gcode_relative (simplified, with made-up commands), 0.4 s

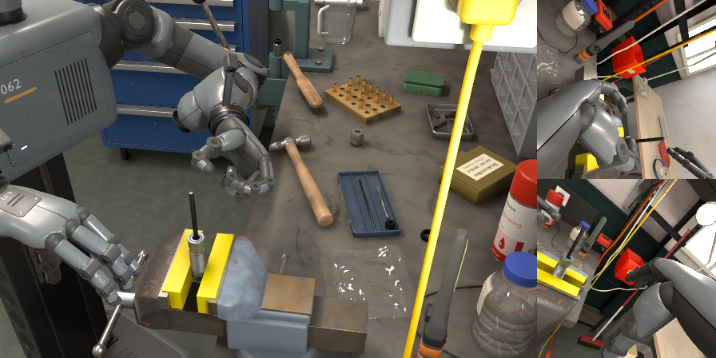R 498 -234 245, 32 10 -94, 90 26 34, 96, tips 17 -13 122, 29 106 123, 6 107 125, -18 107 121. L 519 -16 250, 18 -98 2, -90 -16 40, 24, tips 17 -18 108, 26 -74 109, 6 -44 75, -13 -40 66. Camera 936 -483 728, -47 65 -60, 81 58 0

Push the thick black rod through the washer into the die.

T1 G91 G1 X-0.1 Y-0.2 Z0.0
T2 G91 G1 X-1.9 Y10.3 Z5.9
